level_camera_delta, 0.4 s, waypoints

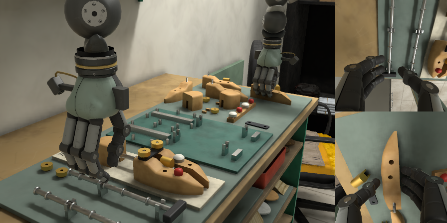R 350 376 1260, 0 100 0, -63 0 -78, 43, tips 0 -32 145, 23 29 146, 0 29 146, -23 29 146. L -101 282 533, 0 100 0, 56 0 83, 26, tips 0 23 145, 23 -21 147, 0 -21 147, -23 -21 147. Base. Camera 1320, 0 34 94, 100 -1 0

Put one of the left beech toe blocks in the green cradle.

R500500500500500500487t500507500i500493500m500493500r500493500 L500500500t500500500i500500500m500500500r500500500 B500500500
